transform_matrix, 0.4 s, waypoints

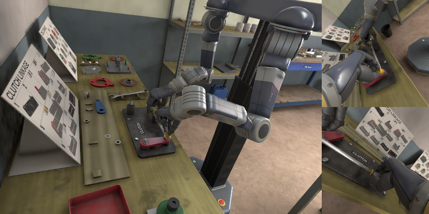R 423 -15 32, 26 -1 -96, 96 -1 26, 13, tips 15 27 125, 15 68 125, 6 43 74, -10 40 66, -22 40 59. L 434 181 74, 1 -4 -100, 1 100 -3, 3, tips 15 -38 124, 24 -56 125, 6 -56 125, -10 -40 66, -22 -40 59. Base. Camera 741 694 527, -38 -77 -51, -92 36 15
right matrix: 0.015 0.965 0.263 0.423 1.000 -0.014 -0.006 -0.015 -0.002 0.263 -0.965 0.032; gripper: 0.013; thumb: 0.015 0.027 0.125; index: 0.015 0.068 0.125; middle: 0.006 0.043 0.074; ring: -0.010 0.040 0.066; little: -0.022 0.040 0.059
left matrix: -1.000 0.014 0.013 0.434 0.013 0.999 -0.035 0.181 -0.014 -0.035 -0.999 0.074; gripper: 0.003; thumb: 0.015 -0.038 0.124; index: 0.024 -0.056 0.125; middle: 0.006 -0.056 0.125; ring: -0.010 -0.040 0.066; little: -0.022 -0.040 0.059
base: 0.000 0.000 0.000

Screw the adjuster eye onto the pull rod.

right matrix: 0.015 0.965 0.261 0.445 1.000 -0.014 -0.006 -0.015 -0.002 0.261 -0.965 0.039; gripper: 0.012; index: 0.015 0.066 0.125; little: -0.021 0.040 0.059
left matrix: -1.000 0.013 -0.002 0.433 0.013 1.000 -0.024 0.182 0.002 -0.024 -1.000 0.063; gripper: 0.011; index: 0.023 -0.055 0.126; middle: 0.007 -0.071 0.132; little: -0.021 -0.040 0.059
